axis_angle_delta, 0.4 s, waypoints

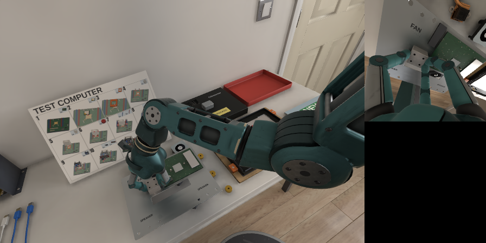R 83 407 91, 3 -1 -100, 74 -67 3, 20, tips 0 -43 152, 5 3 151, -5 3 150. Base. Camera -114 183 559, 65 36 -67, 37 -92 -13

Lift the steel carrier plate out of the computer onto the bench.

position: -9.5 7.1 -1.3; rotation: 0.54 -0.84 -0.04 0.5; gripper: 3.6; thumb: 0.0 4.1 -1.7; index: -3.8 -2.2 -4.5; middle: 3.8 -2.2 -4.3
base: 0.0 0.0 0.0
